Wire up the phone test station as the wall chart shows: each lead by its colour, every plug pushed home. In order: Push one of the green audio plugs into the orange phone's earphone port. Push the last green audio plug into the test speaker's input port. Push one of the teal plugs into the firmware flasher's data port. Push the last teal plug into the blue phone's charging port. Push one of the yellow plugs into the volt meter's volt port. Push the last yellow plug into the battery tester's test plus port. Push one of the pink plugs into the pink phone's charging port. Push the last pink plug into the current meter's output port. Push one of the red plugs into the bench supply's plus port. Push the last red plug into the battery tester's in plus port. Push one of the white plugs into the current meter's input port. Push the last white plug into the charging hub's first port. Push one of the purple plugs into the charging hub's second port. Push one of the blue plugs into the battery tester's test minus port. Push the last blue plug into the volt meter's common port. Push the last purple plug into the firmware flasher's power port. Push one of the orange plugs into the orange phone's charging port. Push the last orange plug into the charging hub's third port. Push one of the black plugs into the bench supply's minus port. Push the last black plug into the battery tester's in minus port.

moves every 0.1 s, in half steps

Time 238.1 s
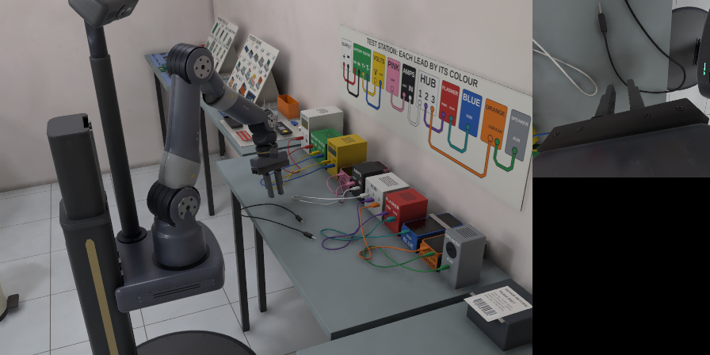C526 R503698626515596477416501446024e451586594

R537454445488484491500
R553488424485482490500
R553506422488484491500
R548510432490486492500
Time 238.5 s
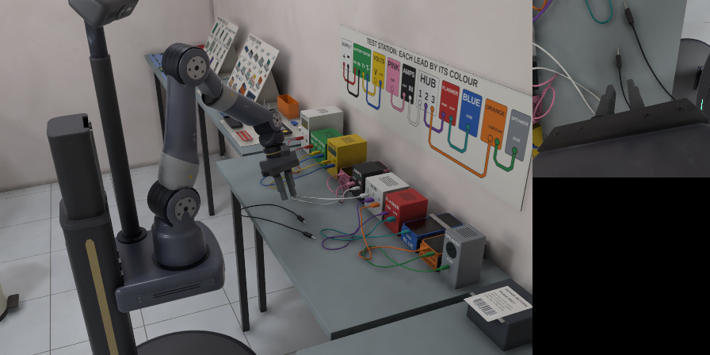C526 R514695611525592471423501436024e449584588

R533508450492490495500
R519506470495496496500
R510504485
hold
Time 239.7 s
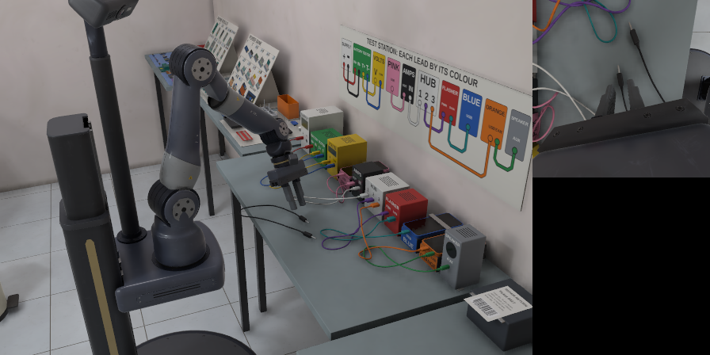C526 R519699604526591467422501438024e453585589

R519530484501518502500
R513534487500514500500
R506534494
R499526498
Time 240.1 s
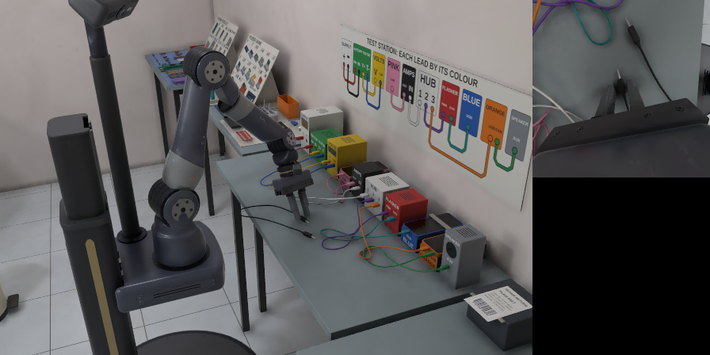C526 R522707602523591465417500445024e461588592

R499514498
R500506500
hold
R500506500502500499476
hold
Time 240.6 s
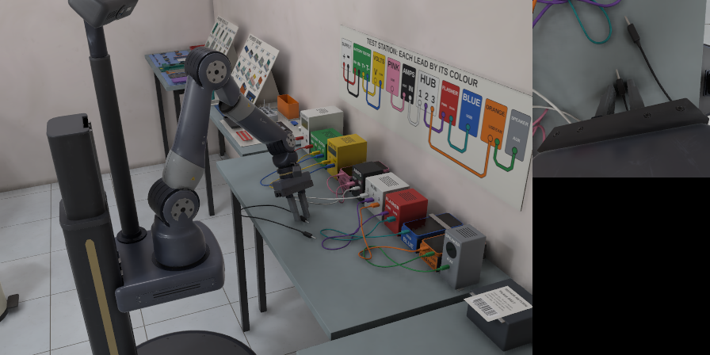C526 R521707602523591465417500445020e462589593

hold
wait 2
R504506500502500499500
hold
hold
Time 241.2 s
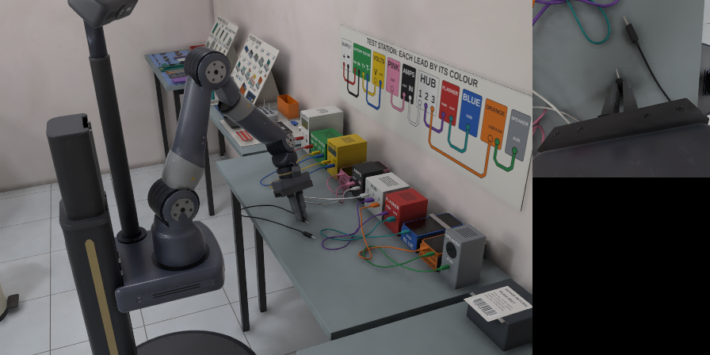C526 R521707602523591465417500445010e462589593

R504490502
R504470502
R500438504
R499418514
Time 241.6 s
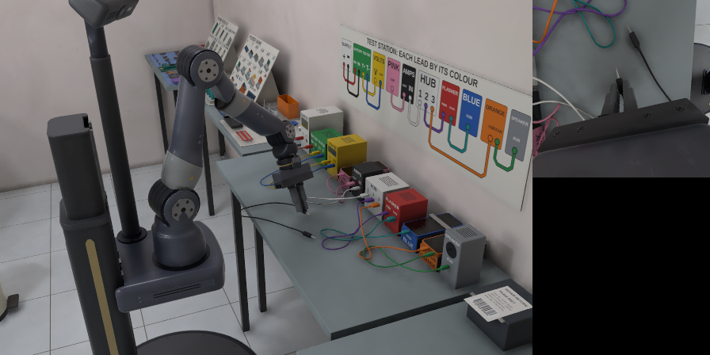C526 R522698603524591466417501445010e457587590

R508432544500492500500
R519458575498484501500
R523482589498478501500
R520492593500474500500
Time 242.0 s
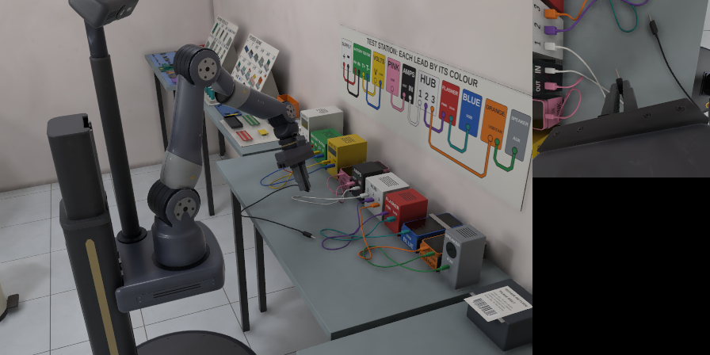C526 R525690619527591468425500434010e455587592

R513498595502470499500
R507498594502468499500
R502498592502466499500
R498500590501466502500
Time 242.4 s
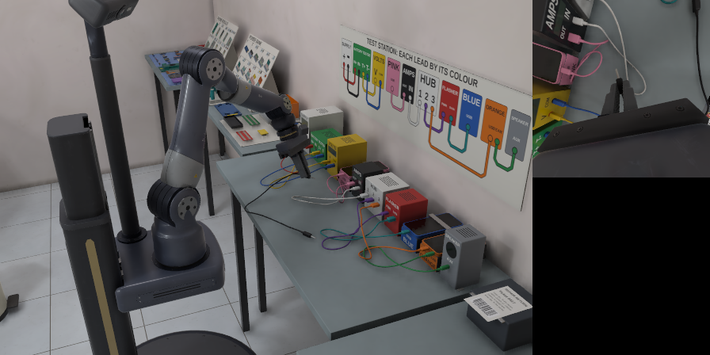C526 R526690640535591476443500418010e457589601

R494498587501464502500
R491498587500464500500
R490500588502464499500
R490500588502462499500
